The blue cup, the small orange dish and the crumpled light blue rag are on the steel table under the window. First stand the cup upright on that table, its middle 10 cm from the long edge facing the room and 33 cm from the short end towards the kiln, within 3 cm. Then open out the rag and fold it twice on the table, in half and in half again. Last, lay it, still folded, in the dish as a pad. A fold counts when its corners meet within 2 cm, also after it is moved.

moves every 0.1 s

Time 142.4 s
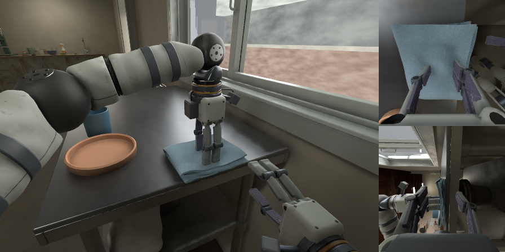C525 R536566327476503597501600497063e610558241 L510561351502600502539501408050e453518317 E521525

L500502500500507501500
R498501499 L501502499500509500500
L501502498500511500500
L501502498500510500500
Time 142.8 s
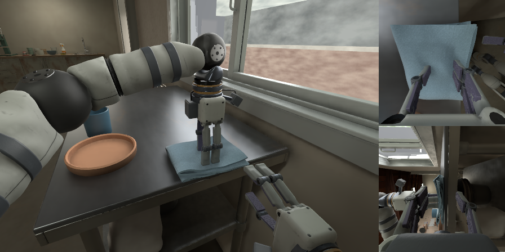C525 R535567326477503597501600497063e609560242 L511561350501600501528501404050e453518317 E521525

L500501499500508500500
L500501500500505500500
L500502500
hold
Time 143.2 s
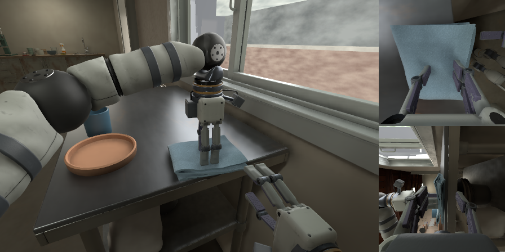C525 R535567326477503597501600497063e609560242 L511561350501600501520501402051e453518317 E521525

hold
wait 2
R497500509
R494500517
R492499522
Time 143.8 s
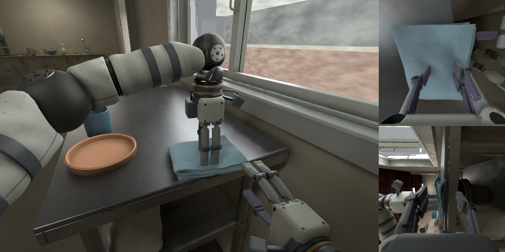C525 R534567329477503597501600497063e608560244 L511561350501600501520501402051e453518317 E521525

R492499522
R493499520
R494500516
R496500513
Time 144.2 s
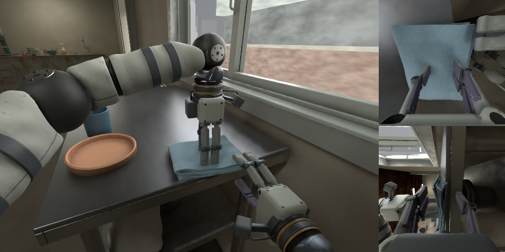C525 R531567337477503597501600497063e604559250 L511561350501600501520501402051e453518317 E521525

R497500511
hold
hold
R500500500
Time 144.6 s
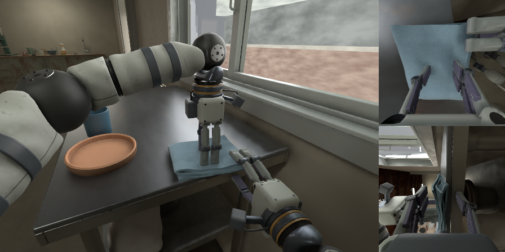C525 R530567340477503597501600497063e603559252 L511561350501600501520501402051e453518317 E521525

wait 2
R500500500500500500460
R500500500500500500460
R500500500500500500460
hold
R500500501500500500460
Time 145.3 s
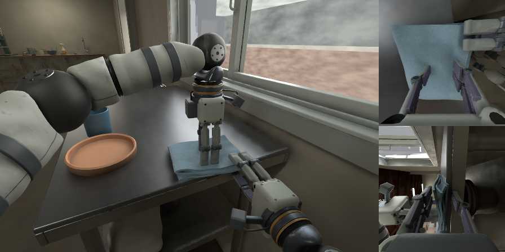C525 R530567340477503597501600497031e603559252 L511561350502600501520501402051e453518317 E521525

R500500501500500500460
R500500500500500500490
R500500500500500500494
R500500500500500500495
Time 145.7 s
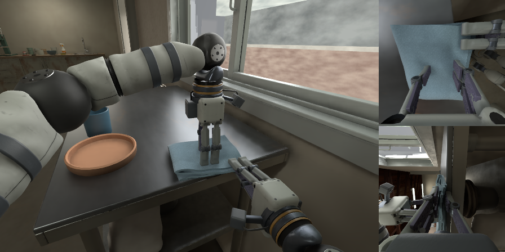C525 R530567340477503597501600497014e603559252 L511561350502600501520501402051e453518317 E521525

R500500500500500500493
R500500500500500500493
R500501500500500500494
R500501500500500500494 L500497501
R500500500500500500494 L499489503
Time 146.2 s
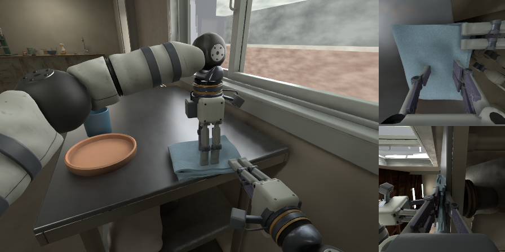C525 R530567340477504597501600497011e603559252 L511561350501600501520501402051e453518317 E521525

R500499500498500499500 L502482506501500499500
R500499500495500498500 L508480509503500498500
R501498500490500497500 L516483512506500496500
R501497501486500497500 L523488515508499494500
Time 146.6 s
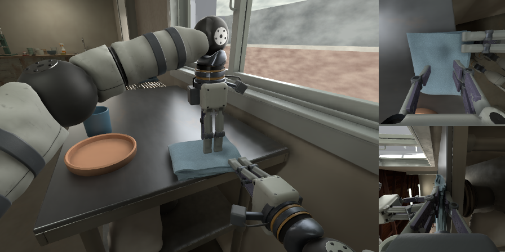C525 R530566340477510597502599490010e603554253 L514553353504600505520504402050e457515315 E521525

R500496501484500496500 L526491516509498493500
R499497501483500495500 L523493514508498494500
R500496501482500495500e494464508 L516495510506499496500
R500496501481500495500
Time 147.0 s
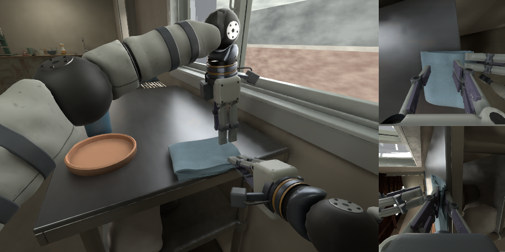C525 R530565341478533592508594468010e602541256 L523550359512598515523512403050e463514313 E521525

R500497501481500495500 L502500502
R499498501482500496500 L500500500501500499500
R499498501485500497500 L500500500
R500498500488500497500
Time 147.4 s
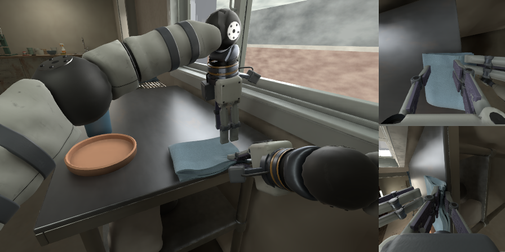C525 R530563341480554582512584448010e599528258 L523550359513598516523513404050e462514314 E521525

R500499500492500498500
hold
hold
hold
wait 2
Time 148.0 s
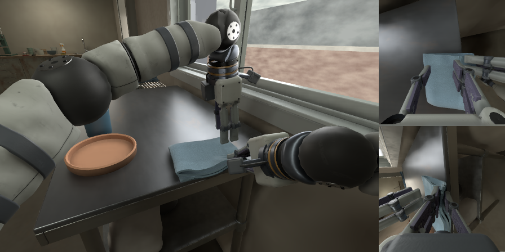C525 R530562341481559578514581442010e597525259 L523550359513598516523513404050e462514314 E521525

L506502499498499501460
L511505498495499502460
L511510495494499503460
L506513492493500505500
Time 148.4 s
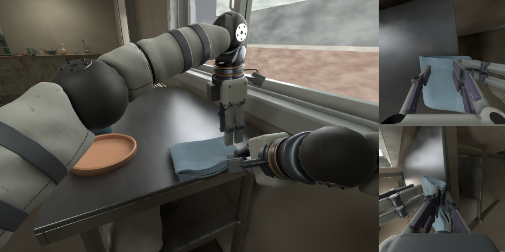C525 R530562341481559578514581442010e597525259 L526552358511599511524508403043e469515312 E521525

L502516491494500505460
L502517493495500504479
L501516496497500503500
L500512499
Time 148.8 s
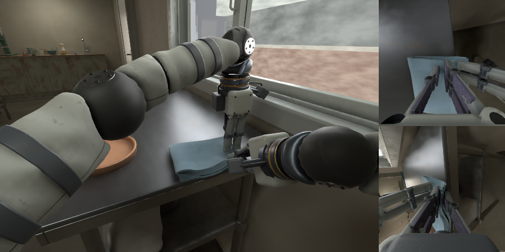C525 R530562341481559578514581442010e597525259 L527559355504600504524502403010e475518311 E521525

L499507502
L498502505501500499500
L498500508502500498500
L497499512503500497500
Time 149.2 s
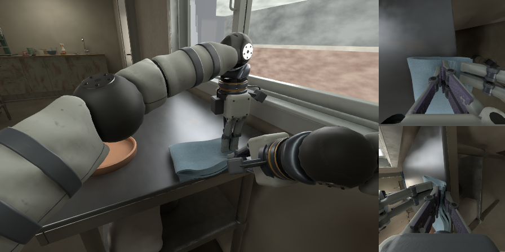C525 R530562341481559578514581443010e597525259 L527560357505600505523503403000e474519312 E521525

L496500515503500497500
L495500516503500497500
L495500516503500497500
L496499515503500497500
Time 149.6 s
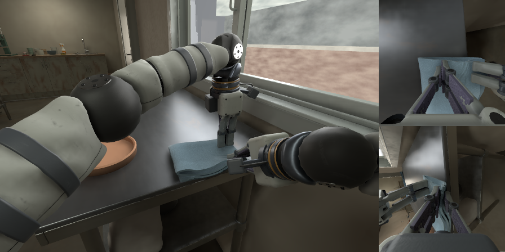C525 R530562341481559578514581443010e597525259 L525560363509599509524506403000e472520312 E521525

L497500513502500498500
L497499510502500498500
L497494508504500498500
L496486506505500498500
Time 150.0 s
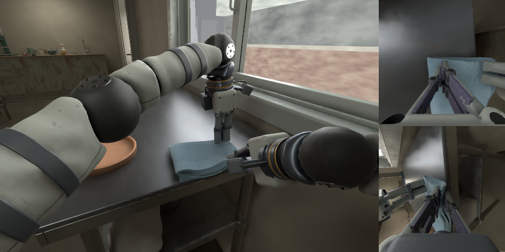C525 R530562341481559578514581443010e597525259 L523559367513598512524509403000e471519313 E521525

L496478498506500497500
L497474492506500497500
L497481492504500498500
hold
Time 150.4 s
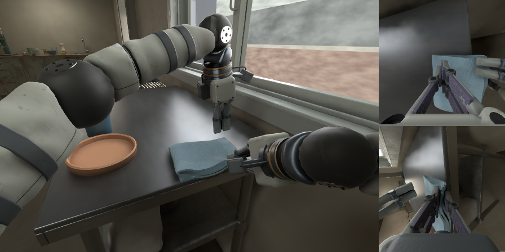C525 R530562341481559579514581443010e597525259 L522550366516597520524516404000e463515314 E521525

L500500500500500500500
hold
hold
R500502500502500500540
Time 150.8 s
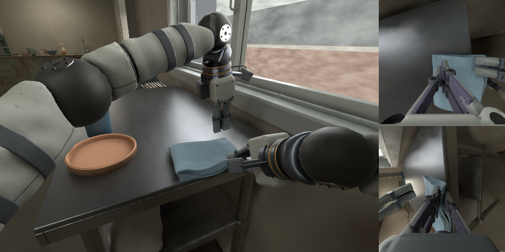C525 R530562341481559579514581443010e597525259 L522550365516597520524516404000e462515314 E521525

R500504499506500501540
R501505498511500503540
R501505498514500504540
R500504499515500504540
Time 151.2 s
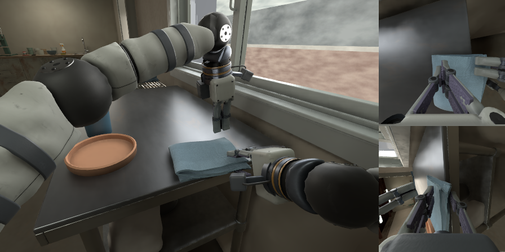C525 R530564341479545587510590457047e600532257 L522550365516597520524516404000e462515314 E521525

R500504498516500504526
R500505498517500504500
R501505498517500505500
R500504499517500505500
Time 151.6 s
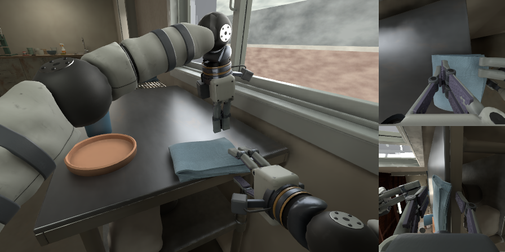C525 R531566340478522595505597478062e603545255 L522550365516597520524516404000e462515314 E521525

R500504499516500504500
R500503499513500503500
R501502499509500502500
R501501500505500502500
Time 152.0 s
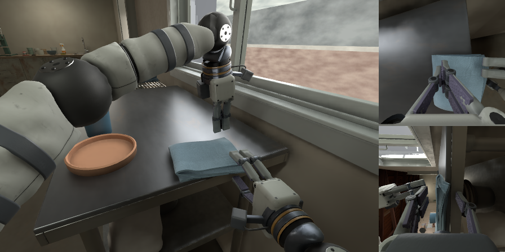C525 R531567340477506597502600494062e603556252 L522550365516597520524516404000e462515314 E521525

R500501500
hold
hold
hold
R501500501500504500500 L494489498501496499500
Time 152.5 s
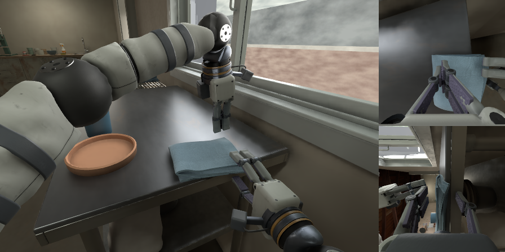C525 R531567340477505597501600495062e603557252 L522550365516597520524516404000e462515314 E521525

R501499501501508500500 L486476496502493498500
R500499501501512499500 L474464494504489496500
R500499501501513499500 L466462492504486495500
R501500502501512500500 L456470490505484495500
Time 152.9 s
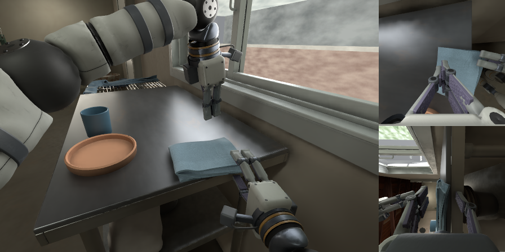C525 R531567340491504600501600496062e598559257 L513538363518595527539519410000e450508313 E521525

R501500501501509500500 L449481488505483495500
R500500500500505500500 L444488487505482494500
R500499500500502500500 L442491486505481494500e441506488
R500500500 L443493486505481495500
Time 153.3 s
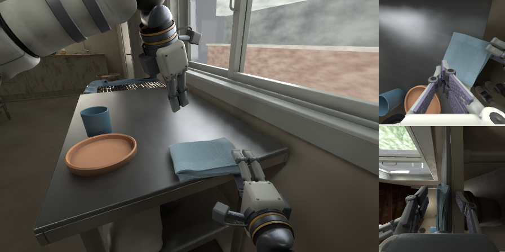C525 R531567340499503600500600497062e595561259 L491531358517590540562522424000e425508310 E521525

L443493486504482495500
L442493486504482494500
L442495485505482494500
L442496485505481495500
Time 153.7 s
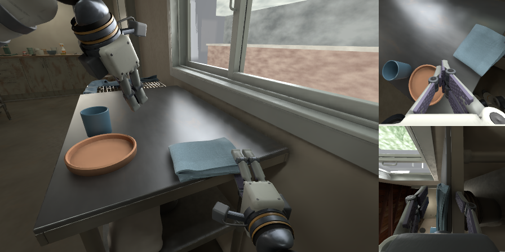C525 R531567340500503600500600497062e595561259 L468528353514585551580520444000e405512301 E521525

L442497485504482495500
L443498485504482495500
L443499485504482495500
L442500485505482495500
